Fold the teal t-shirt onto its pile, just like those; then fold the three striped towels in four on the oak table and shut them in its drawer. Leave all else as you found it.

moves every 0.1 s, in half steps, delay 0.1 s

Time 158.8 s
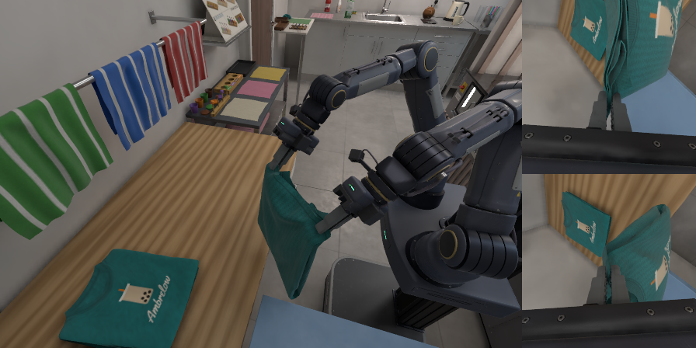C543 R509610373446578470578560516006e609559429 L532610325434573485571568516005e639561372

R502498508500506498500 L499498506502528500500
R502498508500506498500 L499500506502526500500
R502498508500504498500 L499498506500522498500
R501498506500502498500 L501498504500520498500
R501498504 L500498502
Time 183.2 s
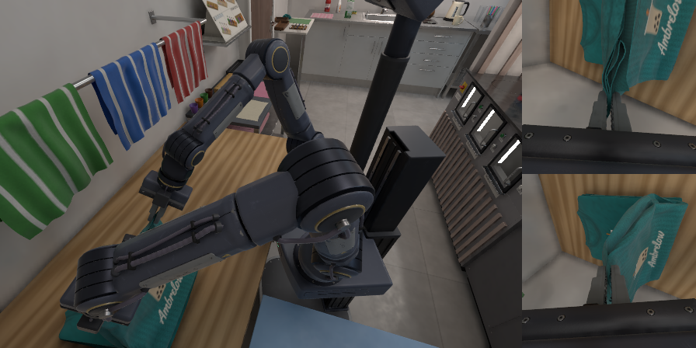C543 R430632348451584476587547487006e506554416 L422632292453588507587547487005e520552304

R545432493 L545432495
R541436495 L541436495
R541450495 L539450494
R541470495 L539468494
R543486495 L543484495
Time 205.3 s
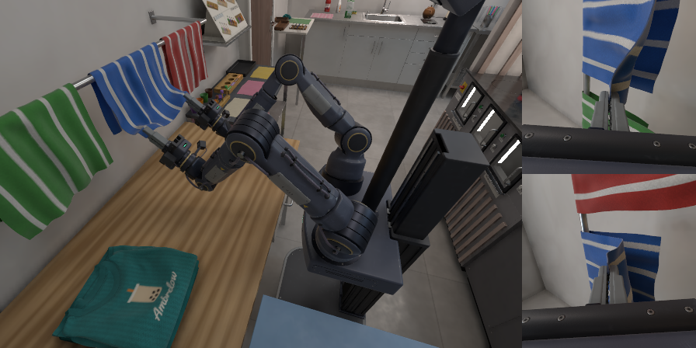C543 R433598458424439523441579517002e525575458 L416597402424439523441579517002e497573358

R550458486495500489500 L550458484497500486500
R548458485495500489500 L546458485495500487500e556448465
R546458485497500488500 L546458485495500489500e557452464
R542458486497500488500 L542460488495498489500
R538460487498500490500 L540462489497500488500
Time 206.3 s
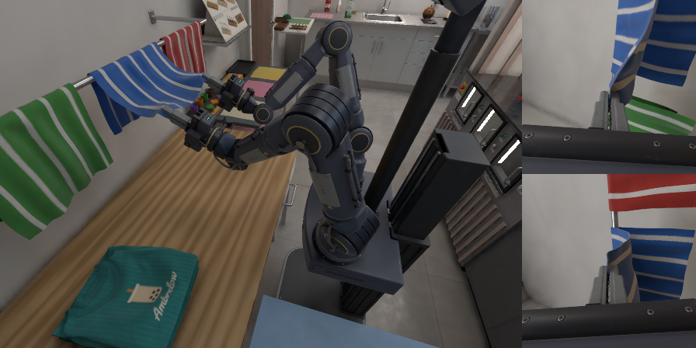C543 R453578453414456526458590512002e558554460 L437578397414456525458590513002e524552339

R513484495
L506496499
hold
hold
hold
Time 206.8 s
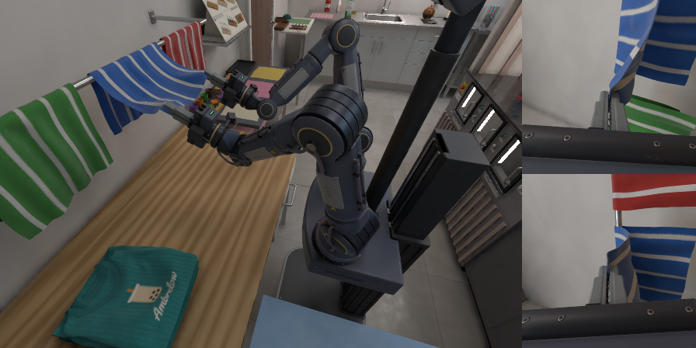C543 R455576452413458526459591512002e563552461 L439576397413458526459591512002e528551335

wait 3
B496501500
B487502500
B474505500
B461507500
B450509500
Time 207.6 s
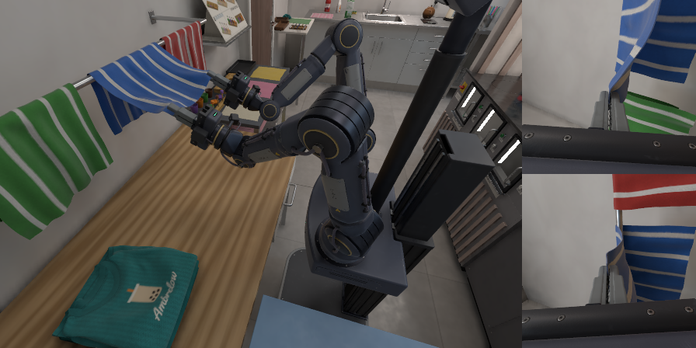C543 R459576450413458526459591512002e568552458 L442576395413458526459591512002e533550333

B442510501
B437512501
L500500498 B435512500
B434512500
B439511500
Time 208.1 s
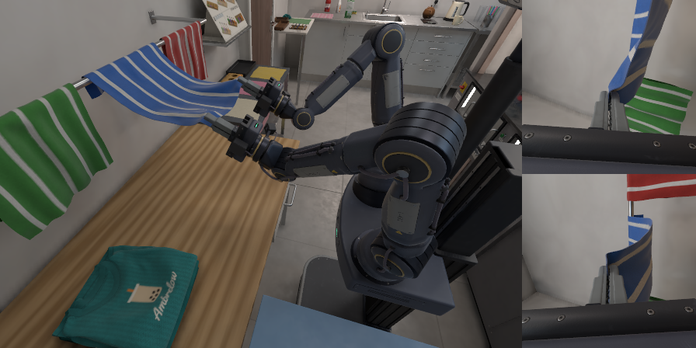C543 R486576436413458526459591512002e594552445 L470576381413458526459591512002e559550319

B446510501
B456508500
B468506500
B480504500
hold
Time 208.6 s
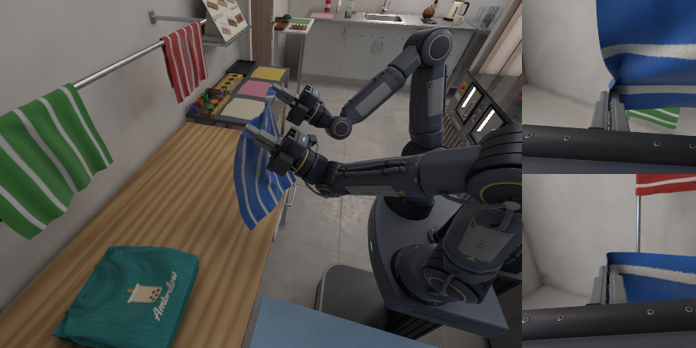C543 R508576425413457526459590512002e617552433 L492576369413457526459590512002e582551307

hold
hold
hold
hold
hold
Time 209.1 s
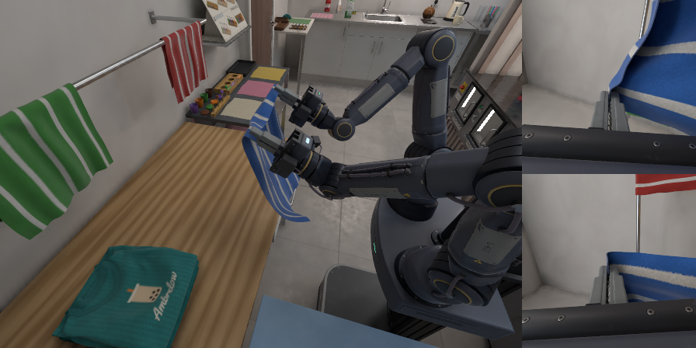C543 R511576423413458526459591512002e618552432 L494576368413458526459591511002e584551306

hold
hold
hold
hold
hold
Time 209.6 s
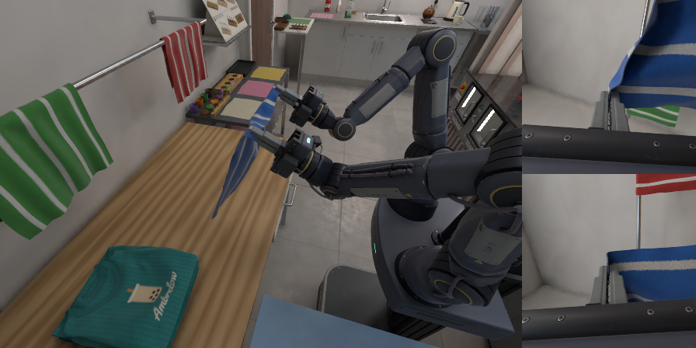C543 R511576423413458526459591512002e619552432 L495576368413458526459591512002e584551306

hold
hold
hold
hold
hold
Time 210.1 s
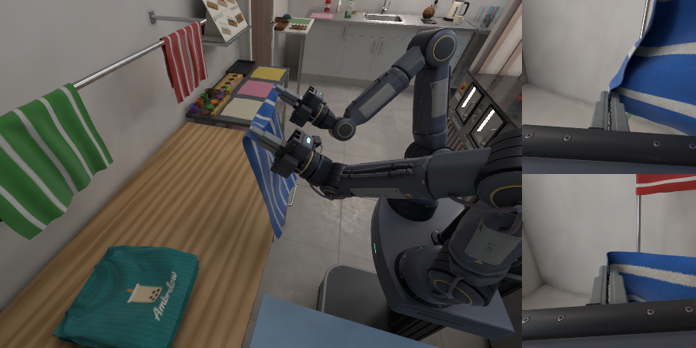C543 R511576423413458526459591512002e619552432 L495576368413458526459591512002e584551306

hold
hold
hold
hold
hold
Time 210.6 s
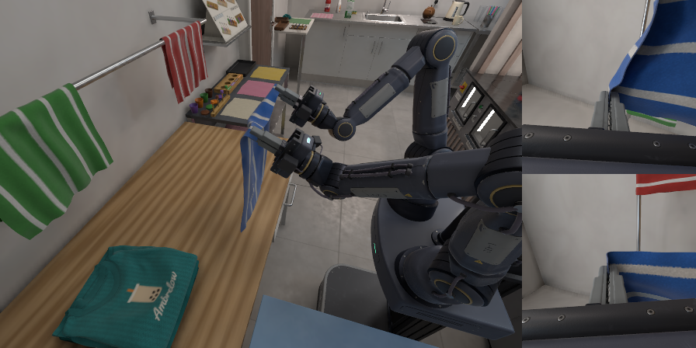C543 R511576423413458526459591512002e619552432 L495576368413458526459591512002e584551306

hold
hold
hold
hold
hold
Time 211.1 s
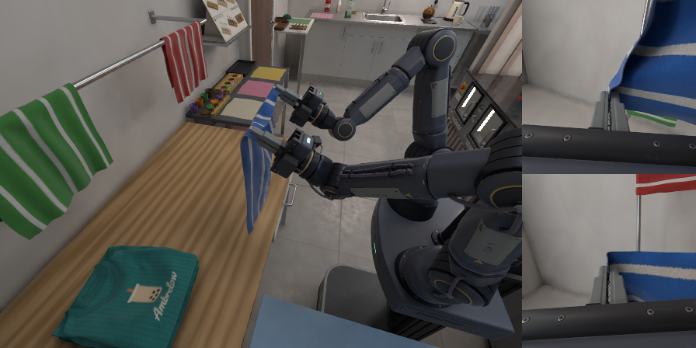C543 R511576423413458526459591512002e619552432 L495576368413458526459591512002e584551306

hold
hold
hold
hold
hold
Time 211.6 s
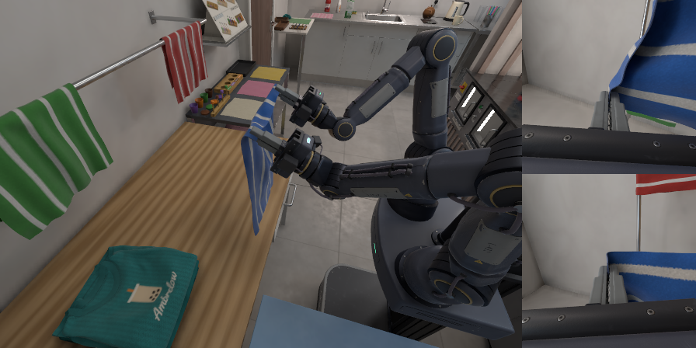C543 R511576423413458526459591512002e619552432 L495576368413458526459591512002e584551306

hold
hold
hold
hold
hold
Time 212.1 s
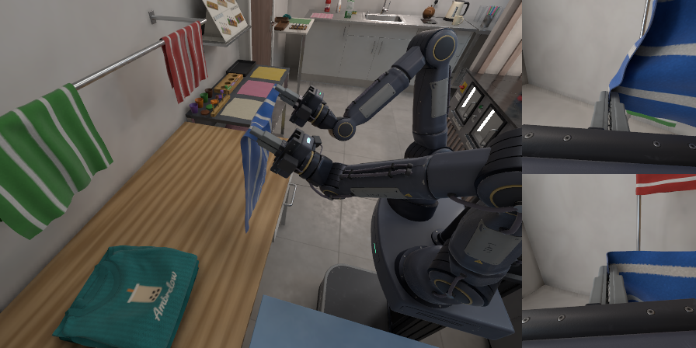C543 R511576423413458526459591512002e619552432 L495576368413458526459591512002e584551306

hold
hold
hold
hold
hold
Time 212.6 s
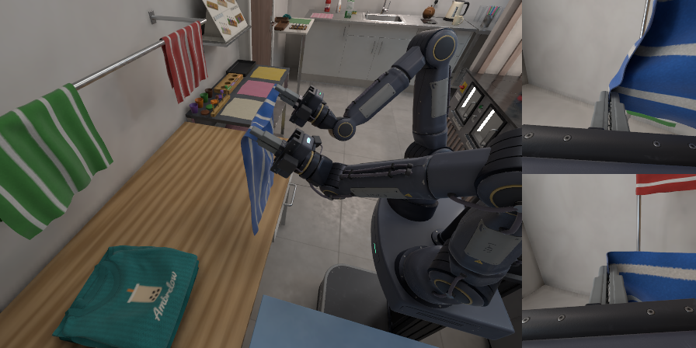C543 R511576423413458526459591512002e619552432 L495576368413458526459591512002e584551306

hold
hold
hold
hold
hold
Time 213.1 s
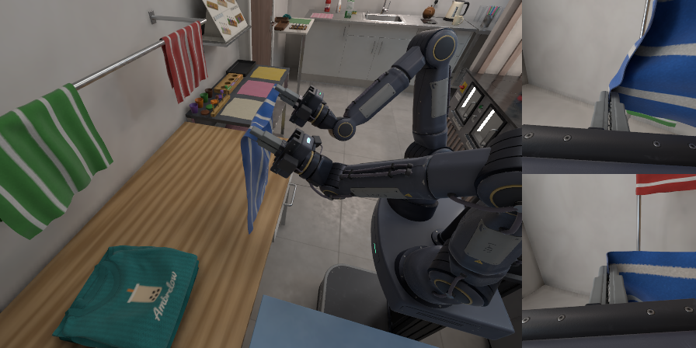C543 R511576423413458526459591512002e619552432 L495576368413458526459591512002e584551306

hold
hold
hold
hold
hold
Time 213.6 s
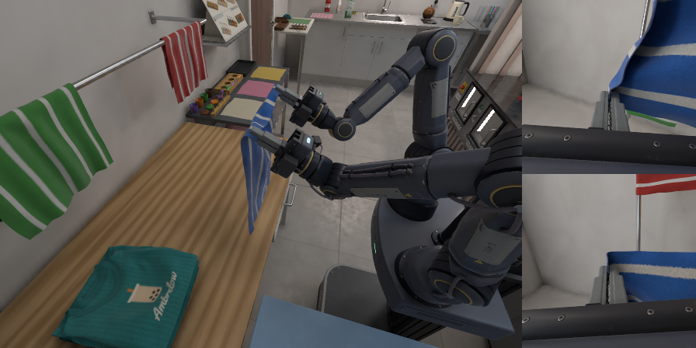C543 R511576423413458526459591512002e619552432 L495576368413458526459591512002e584551306

hold
hold
R502510500 L502510500
R502522502500500498500 L500524498500500498500
R500534502 L500532498
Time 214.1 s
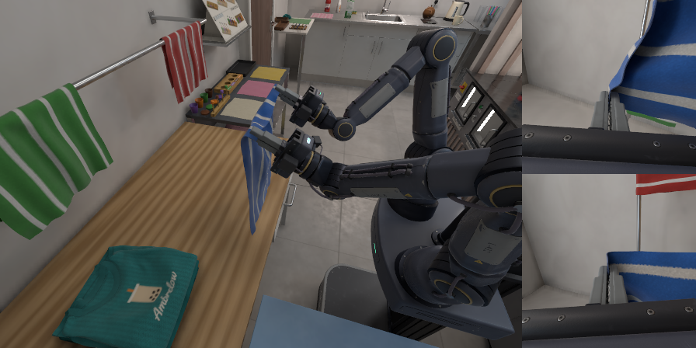C543 R511577423413457526459591512002e618552432 L495577368413458526459591512002e584551307

R500536502 L498536498500500498500
R500540502500500498500 L498540498500500498500
R499542504 L495544497
R497546505500500498500 L495546497500500498500
R495550505499500496500 L494548499499500496500
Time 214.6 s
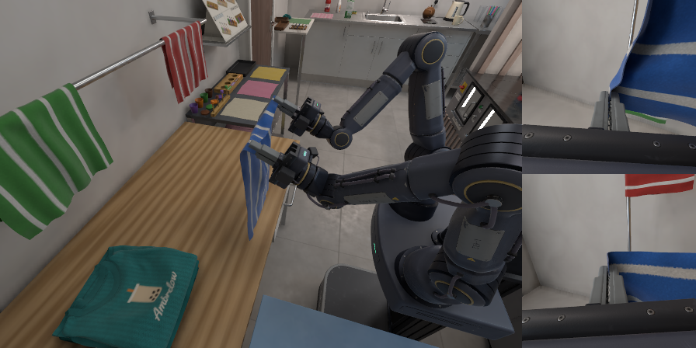C543 R510586424412459526461591512002e612554432 L493586367413459526461591511002e578553311

R493552506 L490550500499500496500
R489552507499502496500 L486552503499502496500
R479552507497500497500 L479554505499500496500
R471552509497500497500 L471554509499500496500
R466554512499500494500 L466554512499500494500
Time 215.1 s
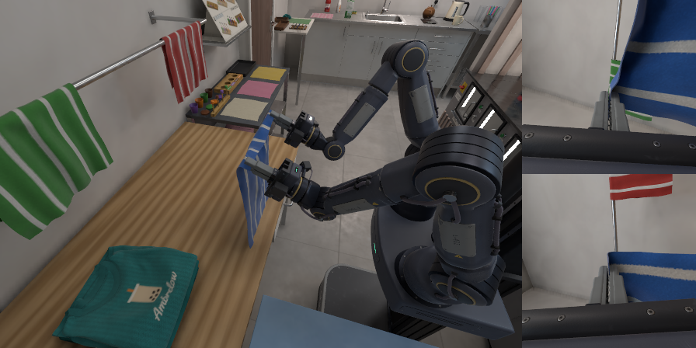C543 R507600426411462526464592511002e601559431 L490600368411462527464592511002e570558317

R462550513 L462550513499500494500
R456546514499500494500 L458546516499500494500
R452544515 L453544517
R447544518497500495500 L447544518499500496500e464538533
R445544519499500494500 L445544519497500495500
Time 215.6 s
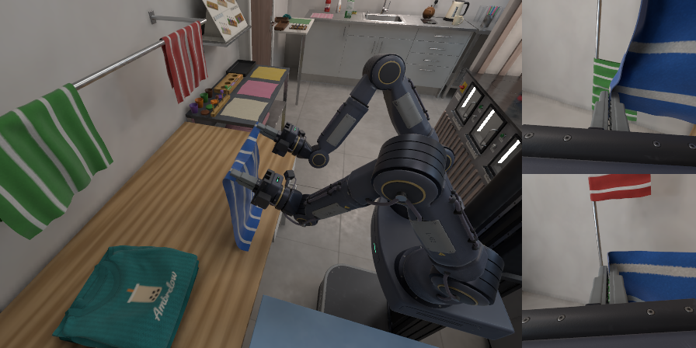C543 R496613429410466527467594510002e589568431 L479613371410466527467594510002e559566324

R447542518499500494500 L447542518497500495500
R447544518499500494500e461546509 L446544516499500494500
R447546518497500495500 L446546516498500492500
R449550518498500492500 L449550518498500492500
R450550515498500492500 L451550517496500493500
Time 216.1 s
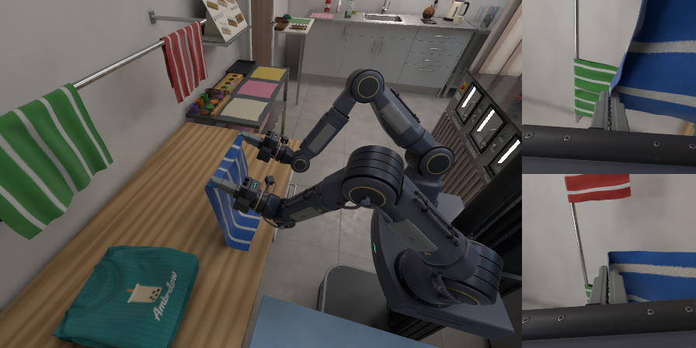C543 R481624433409470528471595509002e579579432 L464624375408470527472595509002e551576330

R452548515498500492500 L452548515496500493500
R453548517496500493500 L452548515498500492500
R453548517496500493500 L453548517498500492500
R455546516498500492500 L455548516498500492500
R456544514498500492500 L456544514497502495500
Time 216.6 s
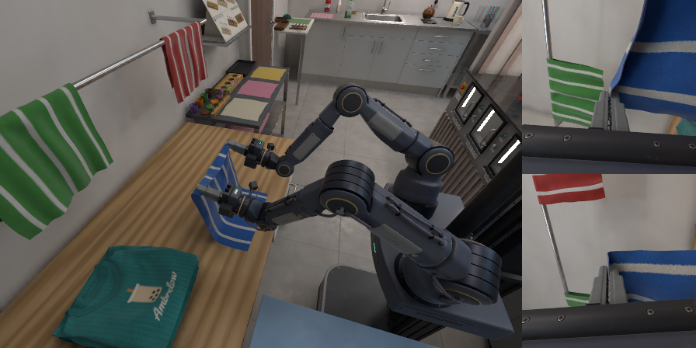C543 R468637437407477528478597507002e571590431 L451637380407477527478597507002e543589334

R458544514498500492500 L458544514496502493500e482550519
R458544514496500493500 L458544514496500493500
R460544515496500493500 L460542515498500492500
R464540514496500493500 L464540512498500492500
R466538512498500492500 L466538512498500492500
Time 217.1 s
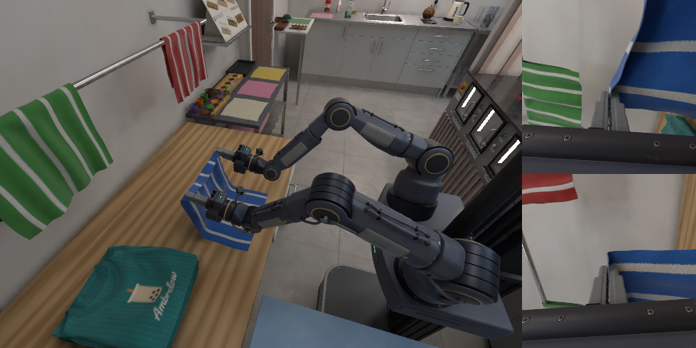C543 R456649441406483528484599505002e566602430 L439649383406483528484599505002e539601338

R467536509498500492500 L467538509498500492500
R469534509499500494500 L469536509498500492500
R471532509499500494500 L471532509497500495500
R476530510499500494500 L476528510497500495500
R479526509499500494500 L479526507499500494500
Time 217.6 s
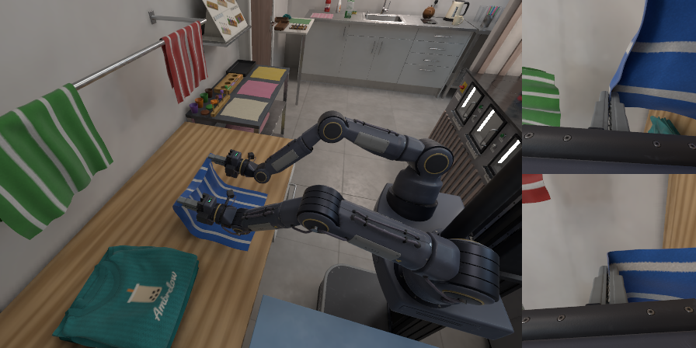C543 R447659444405489529490599503002e562613429 L430659386405489529490599503002e536612340

R481522506 L481522506
R484518504497500497500 L485518505499500496500
R492510502 L492510502
hold
R504498499
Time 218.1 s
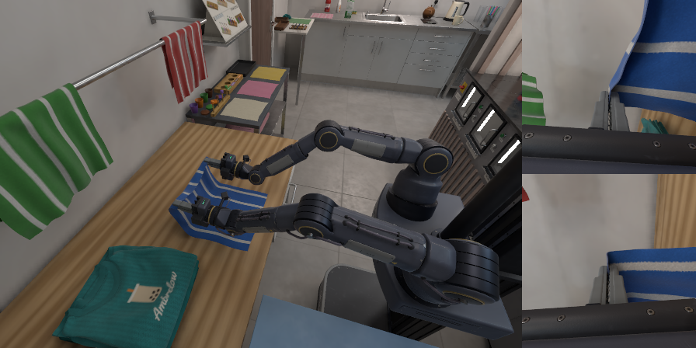C543 R442665445404493529493600502002e561621428 L424665388404493529493600502002e535620341

hold
L502498500
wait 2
R510498498500500498500 L512498497500500498500
R520500496499500494500 L519498494499500494500
R529498493498500492500 L527496492496500493500
R533498492498500490500e509464514 L533500491496500491500
